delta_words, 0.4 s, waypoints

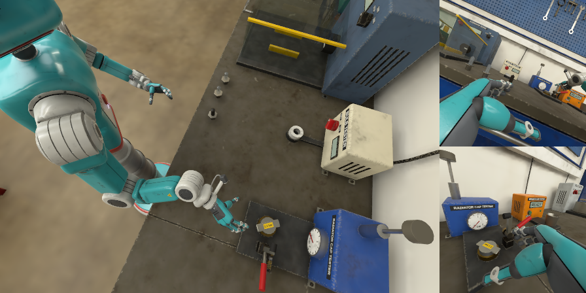R 95 558 42, 78 62 9, 26 -18 -95, 63, tips 13 -8 81, 14 69 82, 3 67 83, -8 61 80, -18 64 70. L -190 640 465, 29 3 -96, -93 27 -27, 63, tips 10 8 81, 14 -69 82, 3 -70 83, -8 -70 80, -19 -69 68. Camera 676, 6 92 39, 100 -7 0

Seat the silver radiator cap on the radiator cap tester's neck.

R left 9 up 2 away 3 ccw 1t500500500i500500500m500501500r500500500l500500500 L right 1
